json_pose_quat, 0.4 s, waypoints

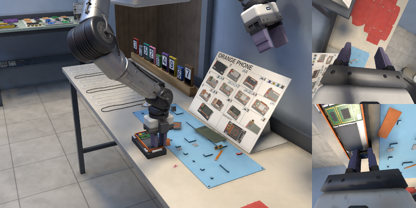R 292 -220 43, 1 -2 -100, 25 97 -2, 21. L 624 -116 442, 56 0 -83, -1 -100 -1, 63. Base. Camera 1060 -900 645, -69 60 -41, 66 75 0
{"right": {"position": [0.292, -0.220, 0.043], "rotation": [0.007, 0.128, 0.992, -0.011], "gripper": 0.021}, "left": {"position": [0.624, -0.116, 0.442], "rotation": [0.001, -0.956, 0.007, -0.294], "gripper": 0.063}, "base": [0.000, 0.000, 0.000]}

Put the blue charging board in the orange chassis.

{"right": {"position": [0.292, -0.221, 0.043], "rotation": [0.008, 0.128, 0.992, -0.013], "gripper": 0.036}}
